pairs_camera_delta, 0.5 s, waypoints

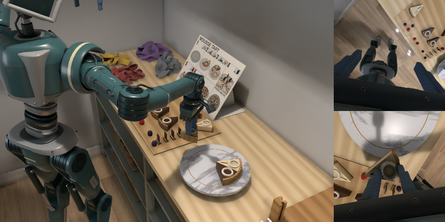R 94 70 1251, 0 83 56, -50 49 -72, 35. L -332 -448 1368, 0 82 57, 90 24 -36, 110. Base. Camera 928, 0 -82 -57

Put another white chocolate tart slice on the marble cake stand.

R: position x=+70 y=+95 z=-119 rotation rx=-0.4 ry=-12.7 rz=-8.8 grip=-1 | L: position x=+0 y=+0 z=+0
